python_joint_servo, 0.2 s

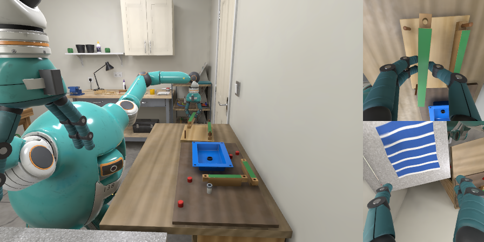R joints 49 140 1 102 -36 107 113, 300 -366 311, 0 0 -100, 0 100 0, 126, tips 0 -75 146, 12 74 147, -12 74 147. L joints 87 126 -69 94 -66 90 -6, 331 599 114, -1 -1 -100, 100 4 -1, 14, tips 0 15 144, 12 -16 146, -12 -16 146. Torso joints 419. Base. Camera 557 -568 454, -24 92 -30, 97 25 0
right.servo_j([0.860, 2.441, 0.018, 1.780, -0.635, 1.860, 1.974])
right.gripper.move(0.126)
right.move_thumb(0.000, -0.075, 0.146)
right.move_index(0.012, 0.074, 0.147)
right.move_middle(-0.012, 0.074, 0.147)
left.servo_j([1.514, 2.197, -1.200, 1.632, -1.159, 1.577, -0.098])
left.gripper.move(0.014)
left.move_thumb(0.000, 0.015, 0.144)
left.move_index(0.012, -0.016, 0.146)
left.move_middle(-0.012, -0.016, 0.146)
torso.move(0.419)
base.move(0.000, 0.000, 0.000)

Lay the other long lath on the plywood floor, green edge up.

left.servo_j([1.503, 2.218, -1.206, 1.636, -1.149, 1.567, -0.041])
left.gripper.move(0.000)
left.move_thumb(0.000, -0.006, 0.134)
left.move_index(0.012, 0.002, 0.139)
left.move_middle(-0.012, 0.003, 0.138)
